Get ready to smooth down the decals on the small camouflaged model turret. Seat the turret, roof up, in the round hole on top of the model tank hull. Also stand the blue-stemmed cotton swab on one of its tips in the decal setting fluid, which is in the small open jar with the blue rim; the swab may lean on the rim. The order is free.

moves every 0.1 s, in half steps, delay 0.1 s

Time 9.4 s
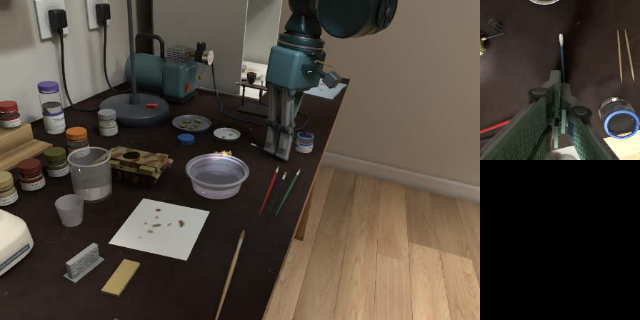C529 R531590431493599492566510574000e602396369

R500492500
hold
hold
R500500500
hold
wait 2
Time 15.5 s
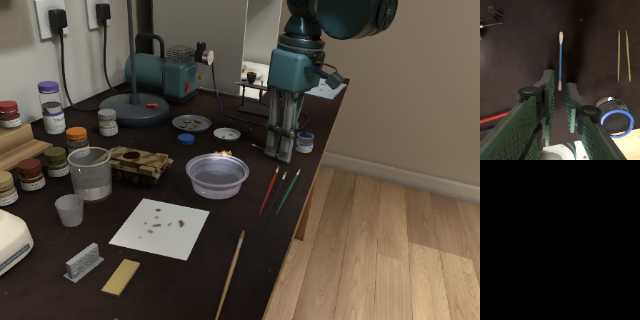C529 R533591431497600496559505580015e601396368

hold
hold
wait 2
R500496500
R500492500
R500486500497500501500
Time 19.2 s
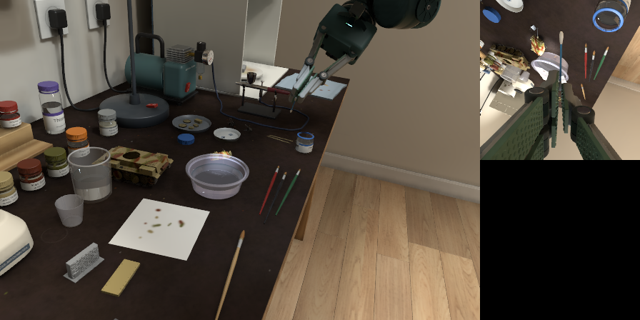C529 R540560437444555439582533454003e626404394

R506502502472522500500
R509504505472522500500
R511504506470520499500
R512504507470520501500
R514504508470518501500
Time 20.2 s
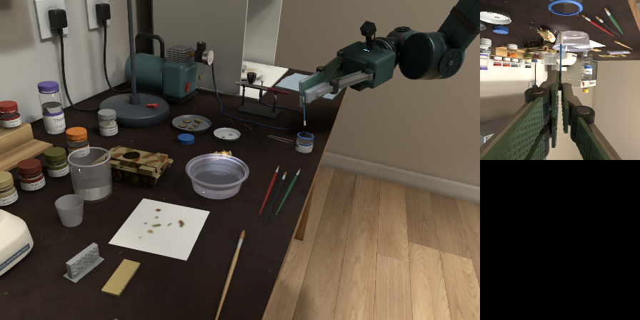C529 R545561440421526444558500419003e632416408

hold
hold
R504516501
R509534505
R510544508
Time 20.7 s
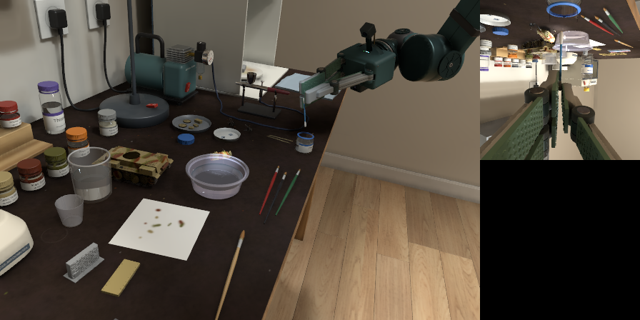C529 R546564440422526443559500419003e632419410

R511544506
R511540506
R509534505501500498500
R505520504
hold
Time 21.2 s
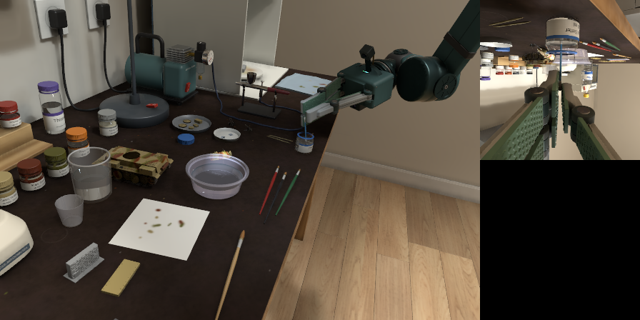C529 R548574442421525443558500419003e631428416

hold
hold
R500500500500500500520
hold
hold
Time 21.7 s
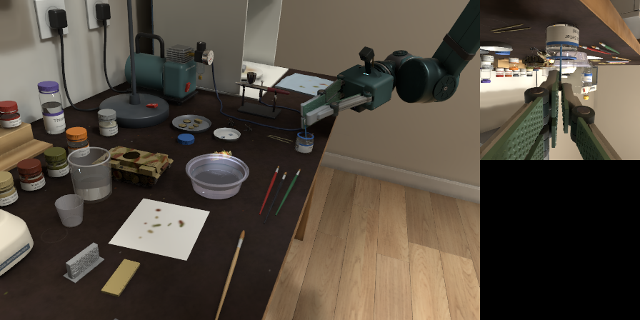C529 R548575442422526443559500419003e631427416

hold
hold
hold
hold
hold
R504476501502500501526
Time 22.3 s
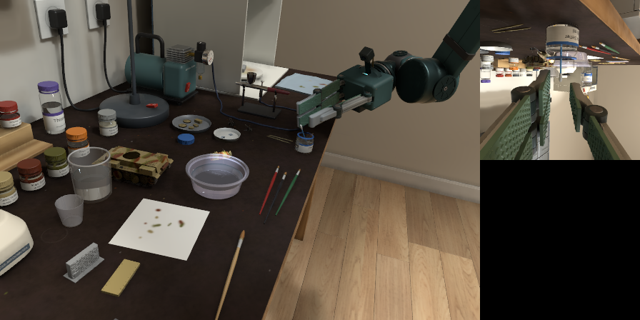C529 R548575442422526443559500419026e631427416

R509450499506498500500
R510444478522492500500
R508454456538486502500
R508468441548480503500
R509482437552480503500
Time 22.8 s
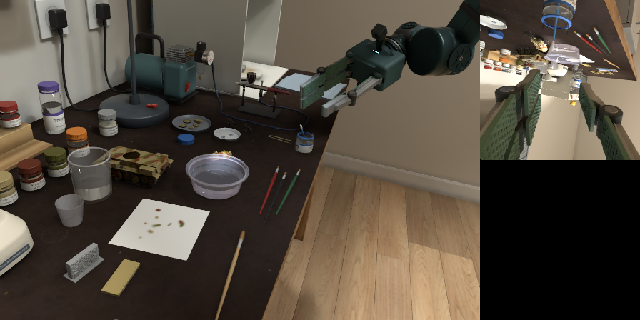C529 R551563434427540444567521428052e634407401

R505488436552480503500
R507488436553480501500
R506488438553480501500
R507486436553480501500
R504488438553480501500
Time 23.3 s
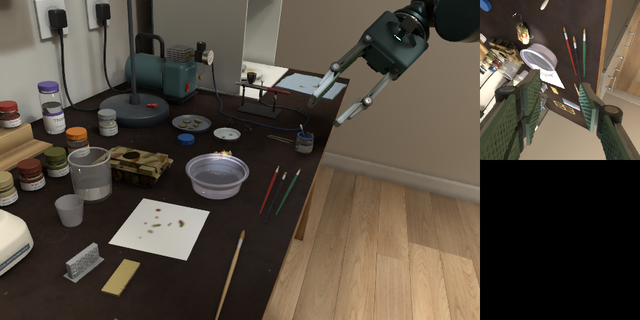C529 R553559416436564457577552462052e635385376

R505486436553480501500
R506488438555480502500
R505488436553480501500
R498488433551478502500
R486488429551474502500
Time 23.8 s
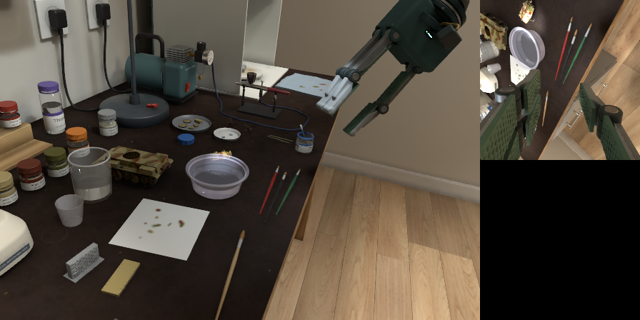C529 R553556398441579481579561509052e639369348

R469492424549470501500
R453494420543466499500
R443496420537466499500
R438498421532466499500
R435500422530464499500
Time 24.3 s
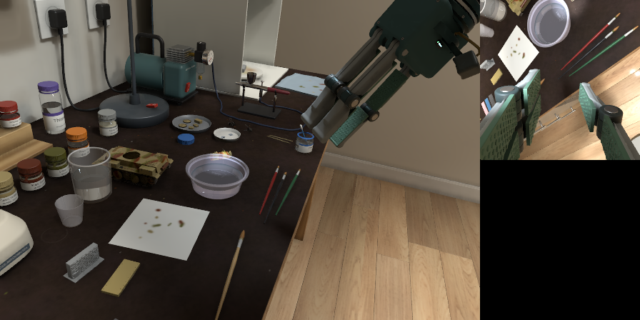C529 R540555376446584498569545556052e637364328

R435500424529464498500
R433500428529460498500
R431500433527456495500
R435502452523454491500
R440504471519450488500
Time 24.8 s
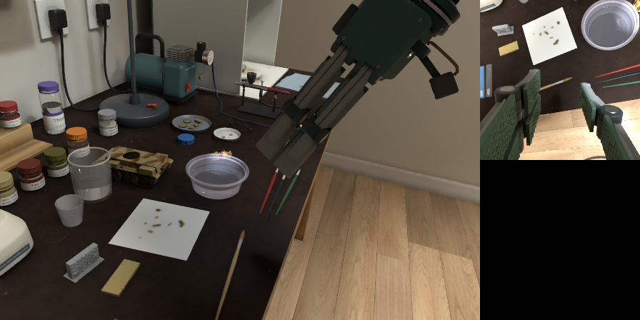C529 R522554358453588503542519589052e631364318

R447506493515448484500
R451508505510450478500
R456508513509450478500
R458506516510450478500
R459506519511452476500
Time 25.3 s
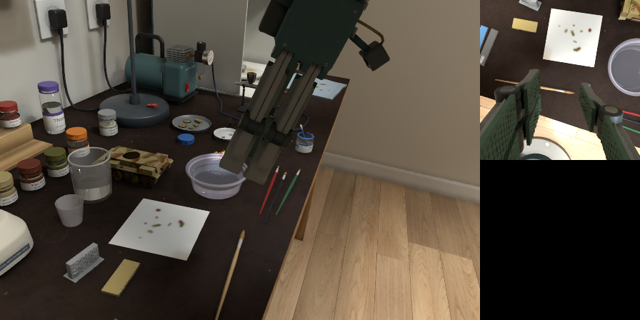C529 R509556359472596496495503600052e619368321

R459506519511452476500
R462510526511450476500
R469514537509450478500
R473520554507452477500
R481522568505452474500
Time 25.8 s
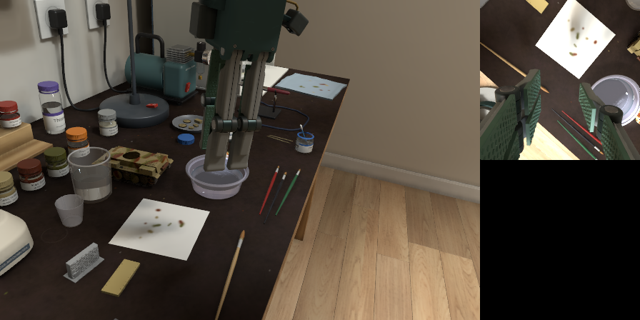C529 R500559369497600497449502586052e603377327

R485526580504450474500
R489530590502450473500
R490530593502450473500
R490530593504450474500
R490530595504452474500
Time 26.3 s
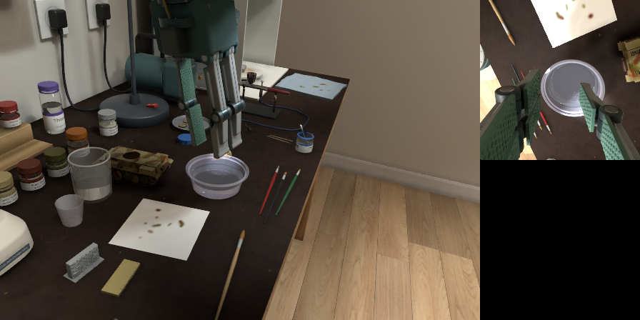C529 R496567393523597502416519552052e584393339

R490532595504452474500
R490532593504450474500
R491528591505450474500
R491524574506460479500
R495518554506470485500
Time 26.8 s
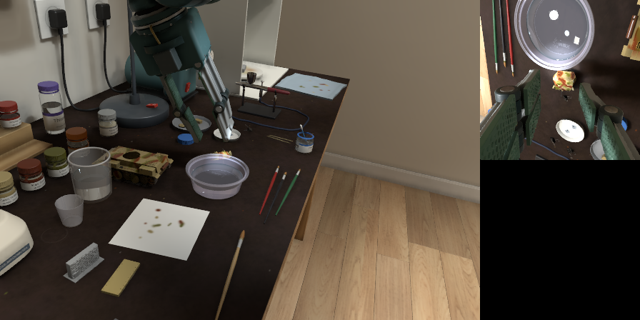C529 R494575418542589516409541511052e570411349

R497510531505482493500
hold
hold
hold
R507514503502498501500
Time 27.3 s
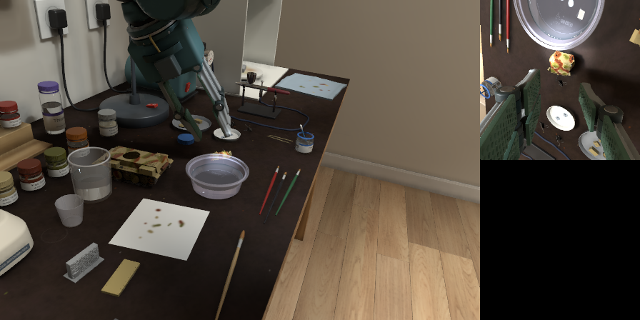C529 R493576422543588521410543505052e568413350

R516528504
R519534505500498500500
R519534507
R515530506
R509520504
